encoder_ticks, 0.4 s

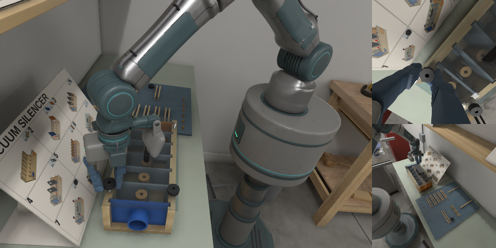R joints -42 51 82 -1 46 -79, 510 431 131, 1 -1 -100, -85 -52 0, 29. Torso joints 320. Base. Camera 354 820 621, 2 -81 -58, -98 -12 14
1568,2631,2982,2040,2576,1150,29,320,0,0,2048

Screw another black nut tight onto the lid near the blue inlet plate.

1559,2639,2963,2041,2585,1787,20,320,0,0,2048
